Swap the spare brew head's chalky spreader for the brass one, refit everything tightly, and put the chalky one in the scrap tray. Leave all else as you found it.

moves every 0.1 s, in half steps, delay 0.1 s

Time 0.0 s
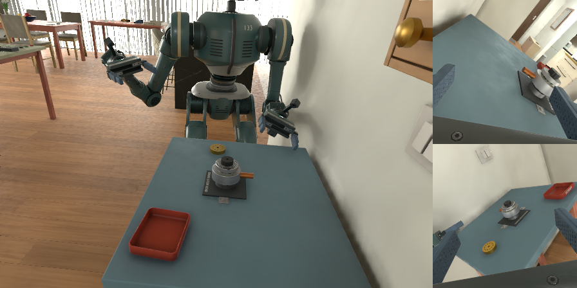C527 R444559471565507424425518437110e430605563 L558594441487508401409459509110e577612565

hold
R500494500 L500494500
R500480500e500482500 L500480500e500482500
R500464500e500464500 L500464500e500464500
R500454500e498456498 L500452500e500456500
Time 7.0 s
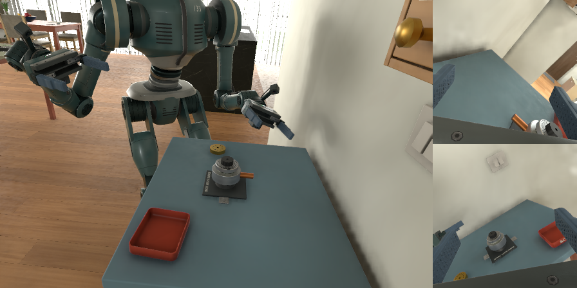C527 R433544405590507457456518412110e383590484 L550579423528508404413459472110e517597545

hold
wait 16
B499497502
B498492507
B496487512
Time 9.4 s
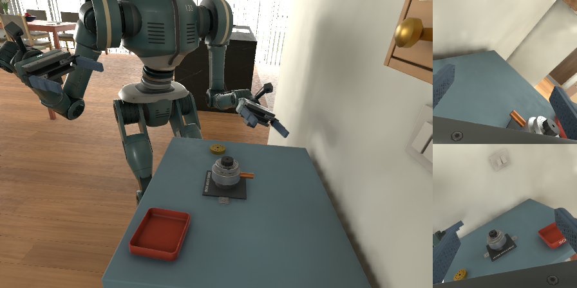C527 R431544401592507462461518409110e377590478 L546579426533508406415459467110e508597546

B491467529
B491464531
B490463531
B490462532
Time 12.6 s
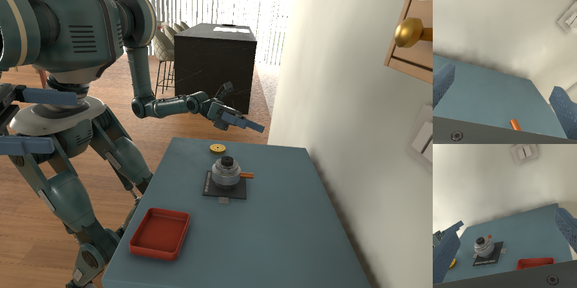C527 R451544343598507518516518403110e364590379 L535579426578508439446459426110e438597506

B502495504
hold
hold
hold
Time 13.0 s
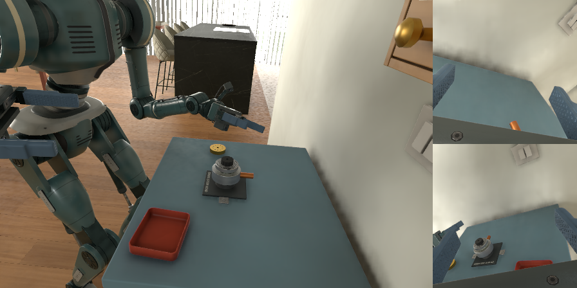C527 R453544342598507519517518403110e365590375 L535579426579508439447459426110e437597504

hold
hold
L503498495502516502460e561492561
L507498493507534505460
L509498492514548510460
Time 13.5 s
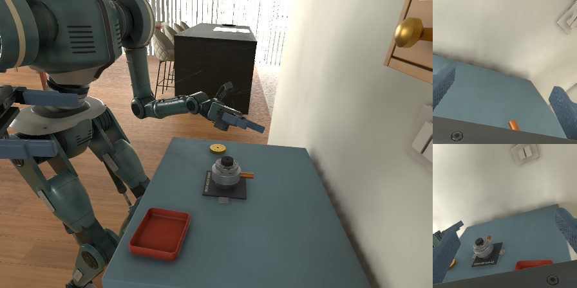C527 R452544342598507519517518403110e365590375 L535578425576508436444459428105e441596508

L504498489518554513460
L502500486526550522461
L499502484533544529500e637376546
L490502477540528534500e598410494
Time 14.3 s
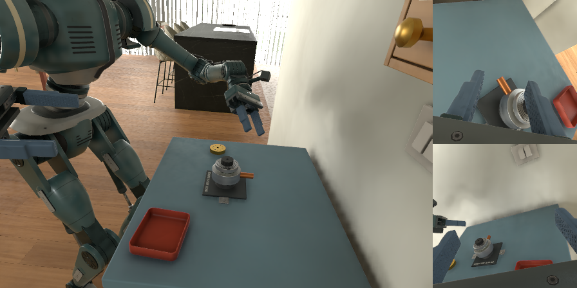C527 R453544342598507519517518403110e365590375 L532578415525559423429457444048e493563526

L469502471552472530500
L469500471551470528500
L467500471549470528500
L465498471549472528500
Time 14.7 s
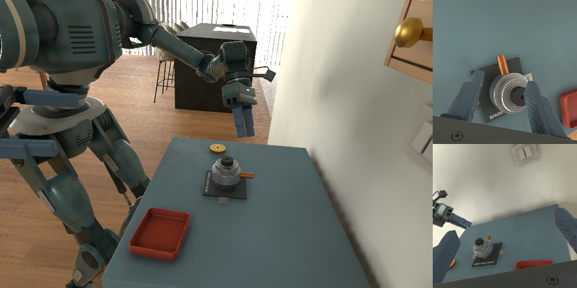C527 R453544342598507519517518403110e365590375 L526579408519588456451469418048e501555502

L465496473549472528500
L470494477542476523500
L475496482534480519500
L484498490520488511500
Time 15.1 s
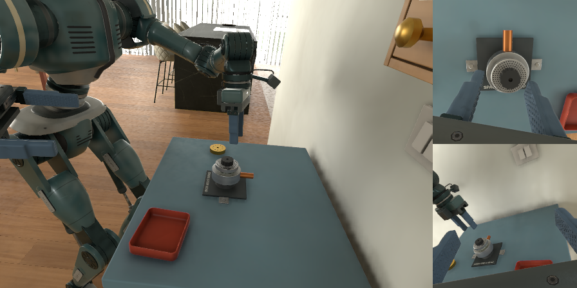C527 R453544342598507519517518403110e365590375 L518578402505599491473493404048e500544478

hold
hold
hold
hold
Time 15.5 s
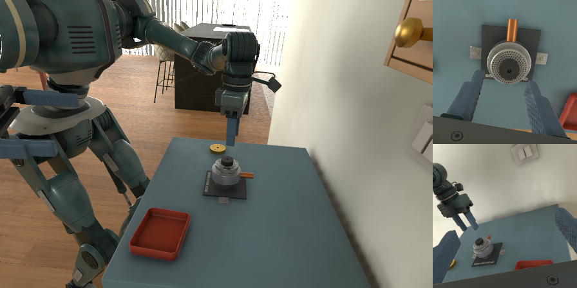C527 R453544342598507519517518403110e365590375 L516578401500600500478500402048e498541471

hold
L500506498500516500497
L498512498500536500500
L495520497500558500500
L493528495500576502500
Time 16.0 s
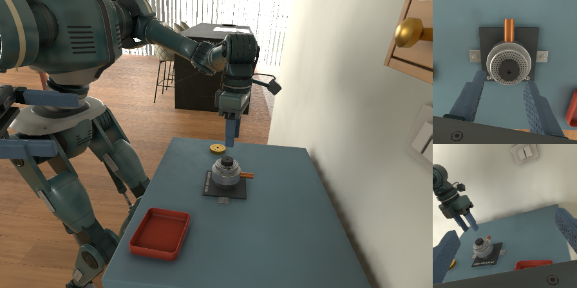C527 R453544342598507519517518403110e365590375 L516579401500600500466500406045e498541472

L493530493502584502500
L493528495502582500500
L493520495500564500500
L495514497500544502500
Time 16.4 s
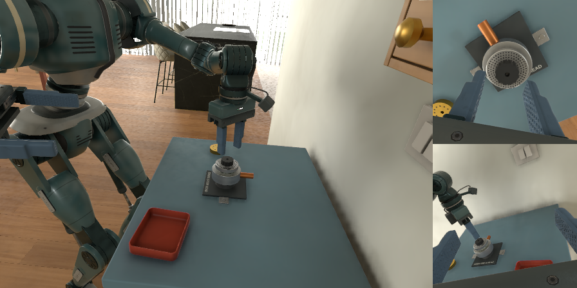C527 R453544342598507519517518403110e365590375 L515585400500600500420501440045e498542472

L498508498500522500500
hold
hold
hold
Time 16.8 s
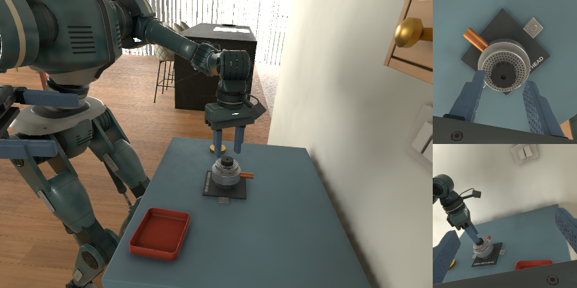C527 R453544342598507519517518403110e365590375 L514587399500600500409500458045e498542472

L502508502e502496502
L502518502
L502522502
L500524500
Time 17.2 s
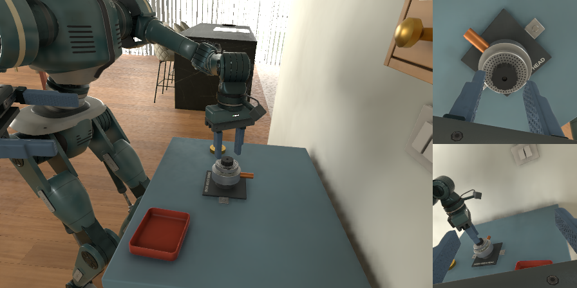C527 R453544342598507519517518403110e365589375 L514589400500600500409500458045e498542473

L500522500
L500520500500500500460
L500512500500500500460
L500504500500500500460
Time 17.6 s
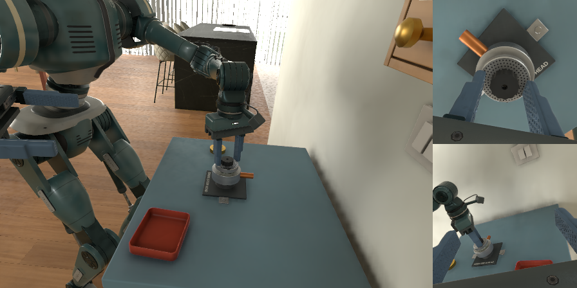C527 R453544342598507519517518403110e365589375 L514594400500600500409500458043e498544473

L500500500500500500466
hold
hold
L500500500500492500500
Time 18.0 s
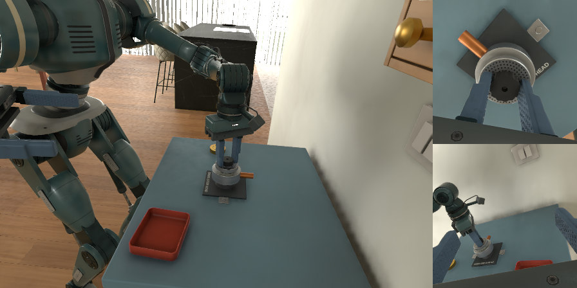C527 R453544342598507519517518403110e365589375 L514594400500600500409500458031e498544473

L500500500500452500500
L500500500498406500500
L498500500498384498500
L498500500498380498500
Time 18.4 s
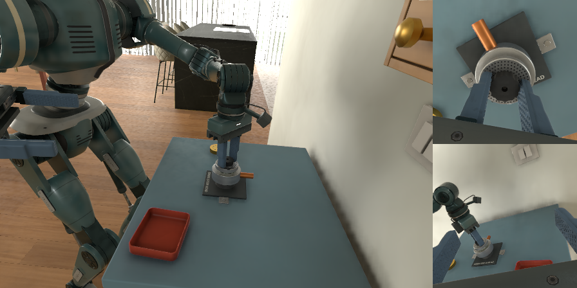C527 R453544342598507519517518403110e365589375 L514594400500600500437500422031e497546472

L498500498498378498500
L498500498498378498500
L498500498498378498500
L498500498497380496500
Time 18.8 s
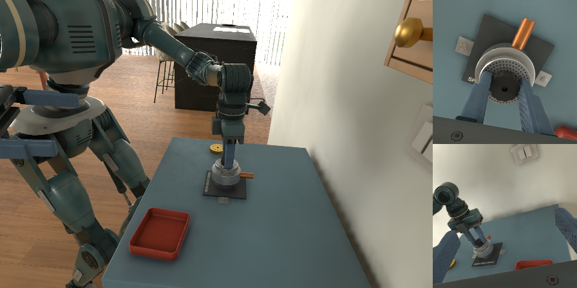C527 R453544342598507519517518403110e365589375 L514594400500600501521501402031e495549471

L498500498495380497500
L498500498495380497500
L497500496495380497500
L497500496497380496500
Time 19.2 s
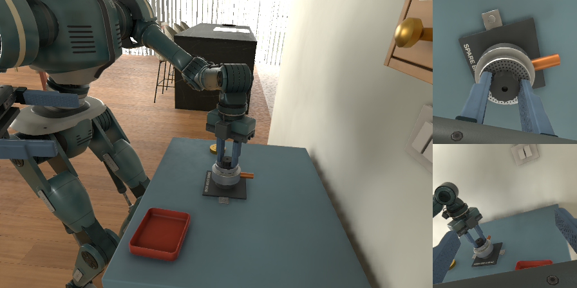C527 R453544342598507519517518403110e365589375 L514594400499600501590501455031e491553469

L497500496497382496500
L497500496497382494500
L497500496497380494500
L497500496497380494500e489512496
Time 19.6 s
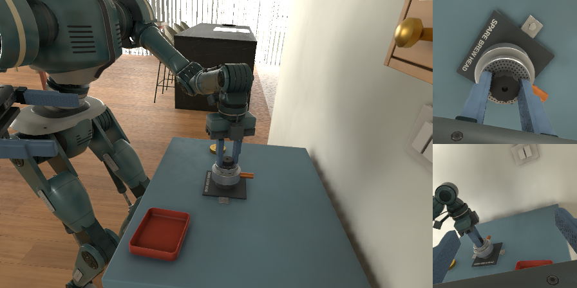C527 R453544342598507519517518403110e365589375 L514594400498600500591501541031e487557467

L497500496499380494500e496506499
L497500496499380496500e500502500
L497500496499382496500e500500500
L498500498499380496500e498500498
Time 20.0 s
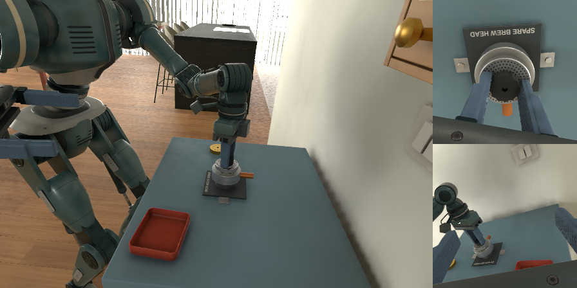C527 R453544342598507519517518403110e365590375 L514594400499600500525501597031e486559466

L498500498499380496500e498500498
L498500498500380498500e500500500
L498500498498380498500e502500500
L498500498497380496500e498504498
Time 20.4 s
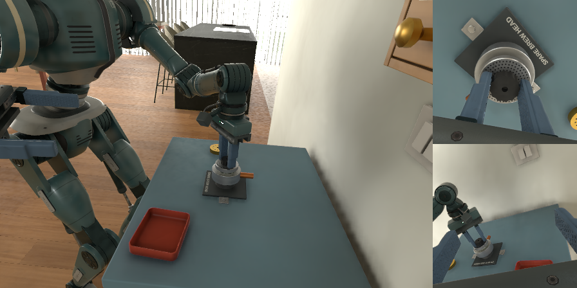C527 R453544342598507519517518403110e365590375 L514594400499600500441499581031e486558466

L498500498497380496500
L497500496497388496500
L498500498497430496500
hold
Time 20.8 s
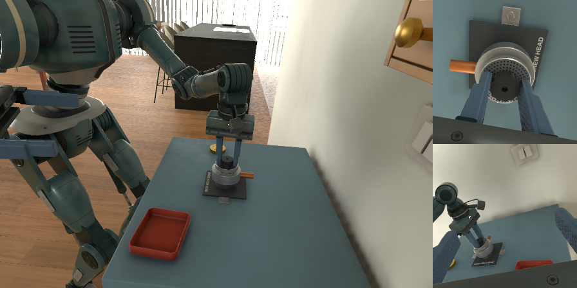C527 R453544342598507519517518403110e365590375 L514594400499600500401499511031e484560464

hold
hold
L500500500500500500500
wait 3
L500500500500500500510
L500500500500500500509
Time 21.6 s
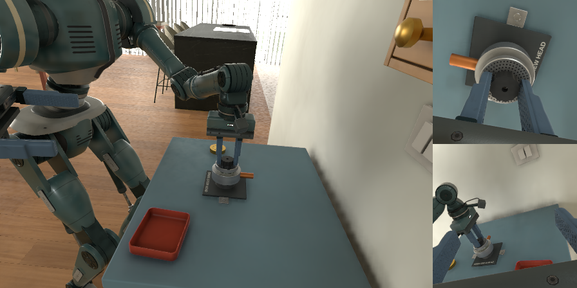C527 R453544342598507519517518403110e365590375 L514594400499600500400499506031e483560464

hold
hold
L500500500500520498500
L498500498500562498500
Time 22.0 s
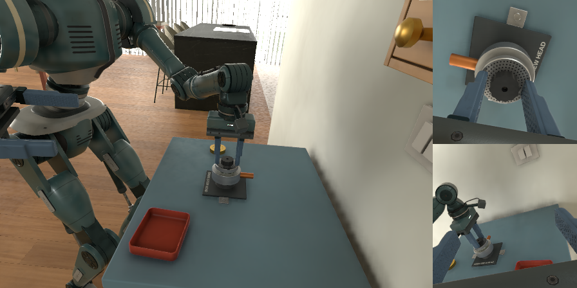C527 R453544342598507519517518403110e365590375 L514594400499600500400499506040e483560464

L498498498500598500500
L500498500502614500500
L500500502502614502500
L500500500502614502500e525480516
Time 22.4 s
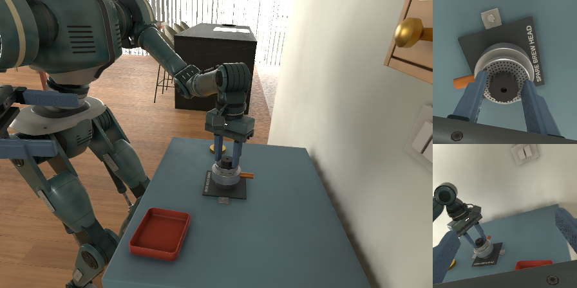C527 R453544342598507519517518403110e365590375 L514594400500600500423500563040e486559466

L500502500500616502500
L500500500500616502500
L500500500502614502500
L502500500502616502500
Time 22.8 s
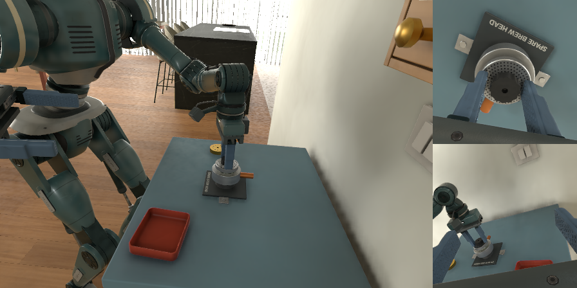C527 R453544342598507519517518403110e365590375 L514594400500600500496500600040e490555469

L502500502502614502500
L500500500502614502500
L500500500502614502500
L500500500502616502500
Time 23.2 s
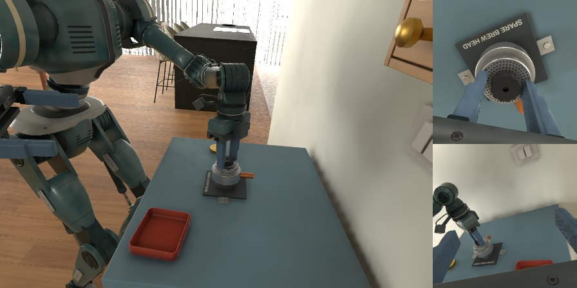C527 R453544342598507519517518403110e365590375 L514594400500600500573500569040e493552470

L500500500500618502500e516478510
L500498500500616502500
L502500502502616502500
L500500500502616502500
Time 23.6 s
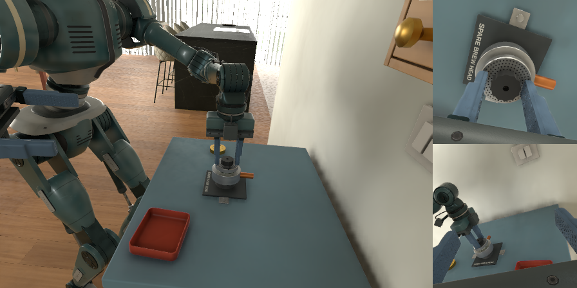C527 R453544342598507519517518403110e365589375 L514594400500600500599500490040e496547472

L500500500502614502500
L500498500502614502500
L500500500500616502500
L500500500500616500500
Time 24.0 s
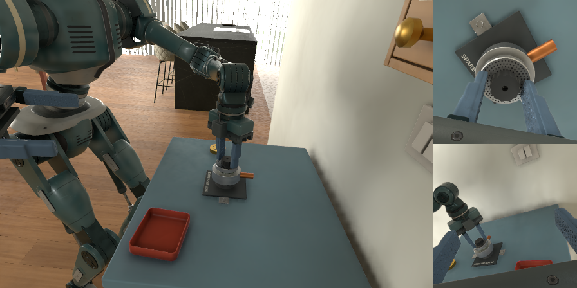C527 R453544342598507519517518403110e365590375 L514594400500600500558501418040e498544473

L500500500500616500500
L502500500502616502500
L502500500502616502500e506480501
L500500500502614500500
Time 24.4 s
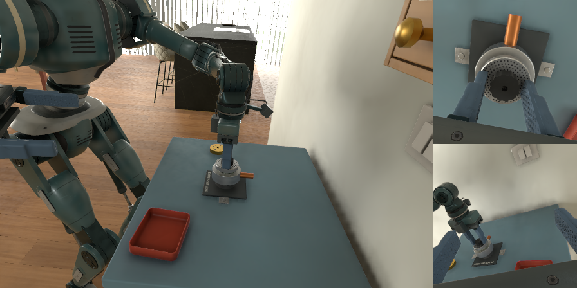C527 R453544342598507519517518403110e365590375 L514594400500600500476500403040e499542473

L500500502500598500486
L500500500500554502500
hold
hold
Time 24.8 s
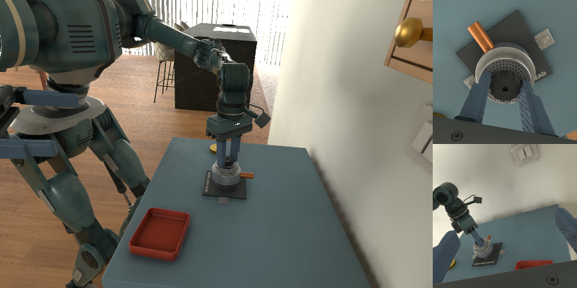C527 R453544342598507519517518403110e365589375 L514594400500600500421500438031e500539474

L500500500500480500500
L500500500500434498495
L500500500500396498500
L500500500498380498500
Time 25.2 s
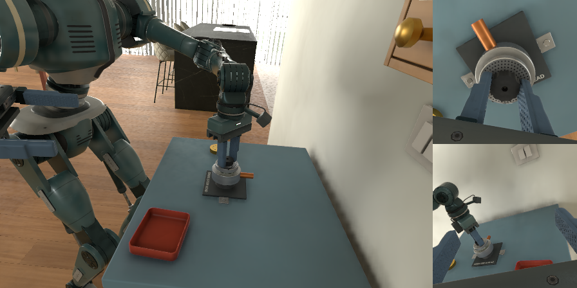C527 R453544342598507519517518403110e365589375 L514594400500600500435500424031e500540474

L500500500498380498500
L500500500498380498500e498508498
L500500500498376498500
L500500500498378498500
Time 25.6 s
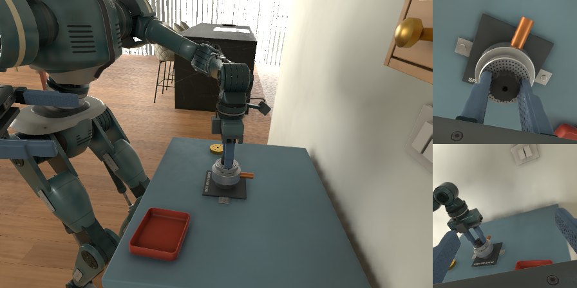C527 R453544342598507519517518403110e365589375 L514594400500600500518500402031e498543473

L500500500498378498500
L500500500497378496500
L500500500497380496500
L500500500497380496500
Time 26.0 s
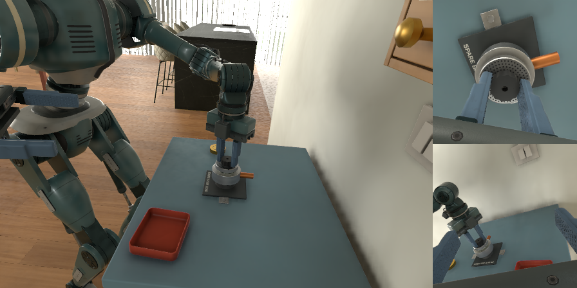C527 R453544342598507519517518403110e365589375 L514594400499600500589501454031e497546472

L500500498497378496500
L498500498497378496500e493514497
L498500498497380496500
L498500498497378496500
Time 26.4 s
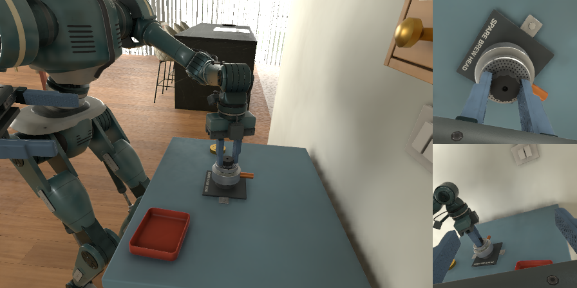C527 R453544342598507519517518403110e365589375 L514594400499600500592501540031e495549471

L498500498499380496500
L498500498499378496500
L498500498500378498500
L498500498498380498500
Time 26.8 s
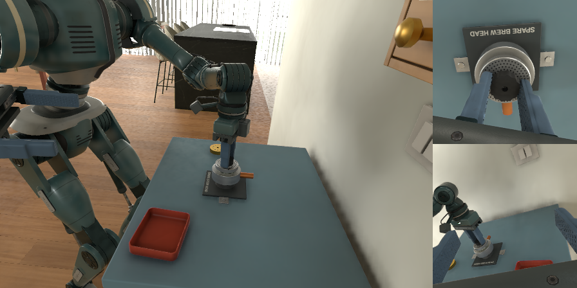C527 R453544342598507519517518403110e365590375 L514594400500600500525500597031e492554470

L498500498498378498500
L498498498498378498500e482516489
L498498498498380498500
L498498498497378496500
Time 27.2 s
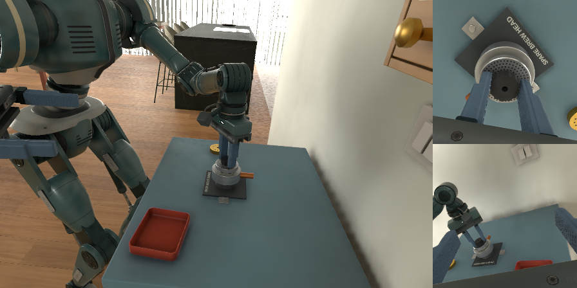C527 R453544342598507519517518403110e365590375 L514594400499600500440499580031e488557467

L497498496497378496500
L495498497497380496500e478514488
L495498497497398496500
L495498497498444498500
